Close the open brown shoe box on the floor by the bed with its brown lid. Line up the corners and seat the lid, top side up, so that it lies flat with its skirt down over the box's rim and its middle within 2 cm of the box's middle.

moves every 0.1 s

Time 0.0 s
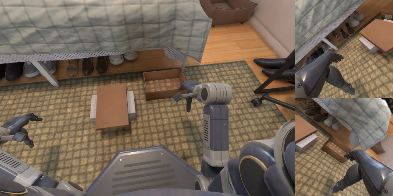C558 R543642334500600500487500599096t515488623i521606624m504606625r487607622l472604602e550634245 L377652299500600500514500401096t515512623i521394624m504394625r487393622l472396602e438633238

R500501500
R500504500 L500503500
R500511499e500509502 L500511500e499509500
R500519499e500518502 L500519500e499518500
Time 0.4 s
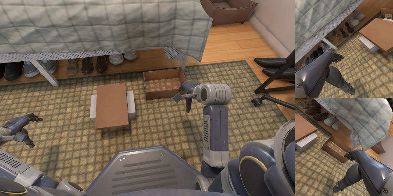C558 R543644334500600499486501599096t515488623i521606624m504606625r487607622l472604602e550633244 L377654299500600500514500401096t515512623i521394624m504394625r487393622l472396602e438633238

R500523500e500522502 L501523499e499521501
R500521500e500521503 L500521499e499520501
R500517500e499521506 L500516500e497520501
R501509500e499513506 L500508500e496512501
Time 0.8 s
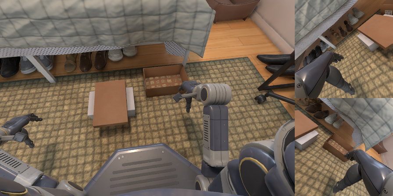C558 R545640336500600500486500599096t515488623i521606624m504606625r487607622l472604602e553631246 L380650299500600500515500401096t515512623i521394624m504394625r487393622l472396602e441631239

L500502500
hold
hold
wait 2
Rt511507502i500505498m500502500
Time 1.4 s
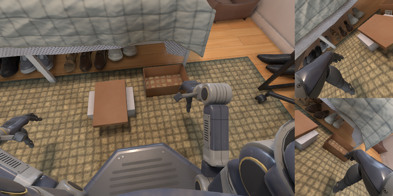C558 R545639336500600500486500599096t515488623i521606624m504606625r487607622l472604602e553631246 L380649299500600500515500401096t515512623i521394624m504394625r487393622l472396602e441631239

Rt543532499i502515493m500510498r500506498l499501499
Rt560563483i504530481m500524494r498514495l496506496
Rt547586463i505529479m500538482r496528485l492513489
Rt503588452i504525478m500535480r496530480l490515487
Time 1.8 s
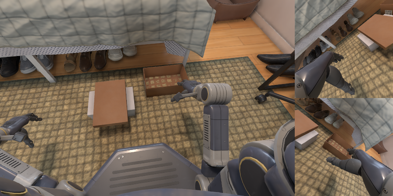C558 R545639336500600500486500599062t581559601i525634607m504638615r485627613l467611598e553631246 L380649299500600500515500401096t515512623i521394624m504394625r487393622l472396602e441631239

Rt484558466m501518488r497521484l492513487
Rt483526484i501505495m501509492r499507494
Rt491507497i500497503m500501498
Rt497501500i498473516m500487508r500492506l499500499
